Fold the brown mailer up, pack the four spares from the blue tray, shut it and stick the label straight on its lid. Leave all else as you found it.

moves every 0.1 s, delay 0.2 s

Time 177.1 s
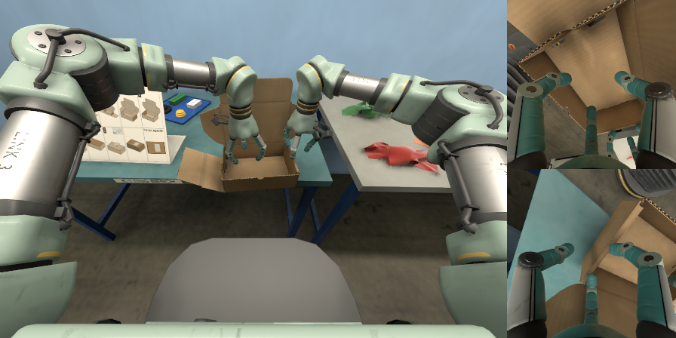C547 R541599366499600500400499492060t500462647i533519646m467519647e593540317 L496599356504600500474501597073t500546647i538478647m462478647e436524321 E500547

L499540502500477503500
Ri498502502m496501501 L499539501
L499534500500494501500
L499527500
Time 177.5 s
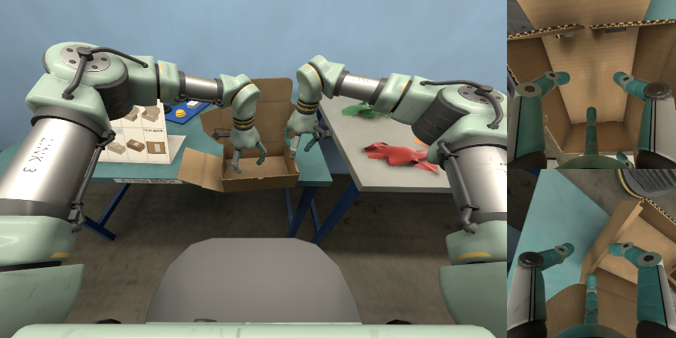C547 R541599365499600500400499492060t500462647i533519646m467519647e593540317 L496610358500600500446500584074t500545647i539478647m461478647e438531323 E500547

Rm496501501 L499519500500499500500
L499514500
Ri499503501 L500510499
L499509499
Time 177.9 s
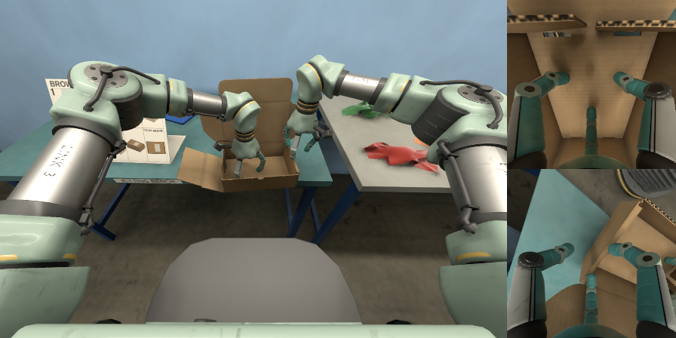C547 R541599365499600500400499492060t500462647i532519647m467519647e592540317 L496619358500600499443500582074t500545647i539478647m461478646e439535324 E500547

R500507500m497501501
L499509499m499500501
Rm498501501
Ri500503501
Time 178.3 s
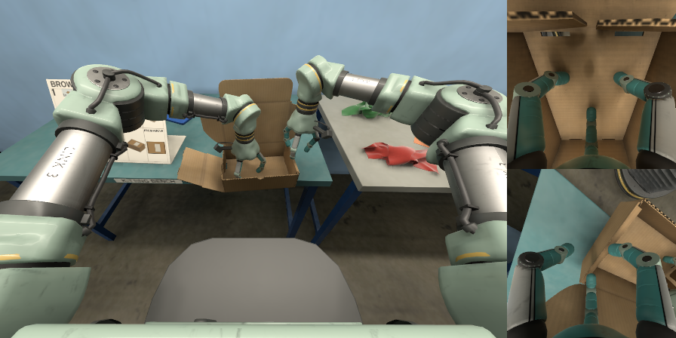C547 R541599366499600500400499492060t500462647i532519647m466519647e592541318 L496619358500600500443500582074t500545647i539478646m462478646e439536325 E500547

Ri501503501 Li499499501
Lt500499500m498500501
R500505500m499501501
R500502500
R500497500501500499500 Lm498500502
R498493500504500499500
R496492501509500500500i501503500 Li499499502
R490495502515500501500i501501500m501499500 Lm497500502
R486503503519500501500i500498499m502499499
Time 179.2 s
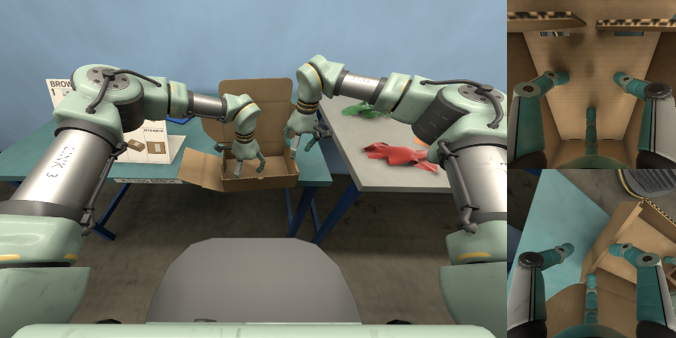C547 R541599366500600502400500492061t500462647i532521648m466520648e593540317 L496619358500600500443501582074t500545647i540477646m462477646e439535324 E500547

R485515504520500502500 Li498499501m496500501
R488524506519500502500 Li498499501m496500501
R493527507516500502500i500499500 L499510499
R496525507512500502500
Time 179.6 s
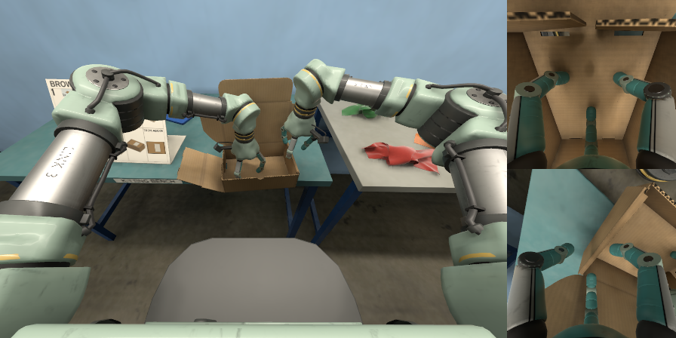C547 R537600367499598521400501492060t500462647i532520647m467519647e596544316 L496619358501600499443501582074t500545647i540478647m462478647e439536324 E500547

R497517508508500501500 Lm495500501
R498510509
R499504510
R499501510 Li497499501
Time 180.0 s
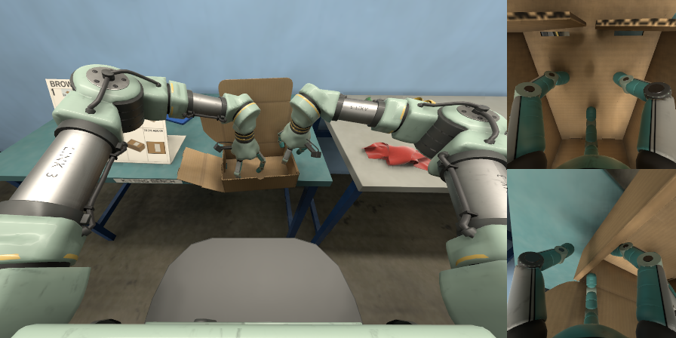C547 R536607370498594533400500492059t500462647i532519647m469519647e598549316 L496619358500600499443501582074t500545647i540478647m462478647e439536324 E500547

R499500508
R499499503499500500500 Lm494500501
R500497496498500500500
R501492489495500499500m497501500
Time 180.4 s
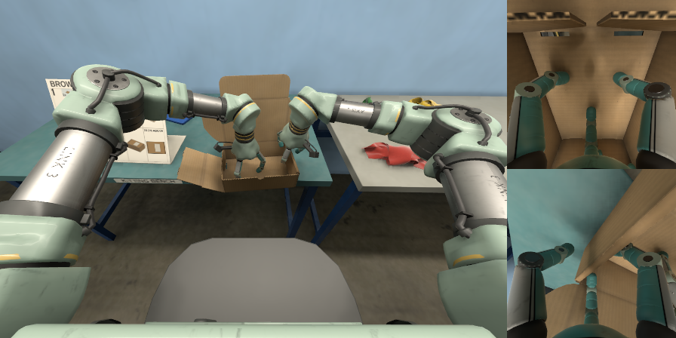C547 R535608373498594534400500492058t500462647i532519647m470518646e597550317 L496619358500600499443501582074t500545647i539477647m462478647e439536324 E500547

R502483486490500499500
R504474485485500498500m499500500 Lt500501500
R506469487481500498500
R508469489479500498500
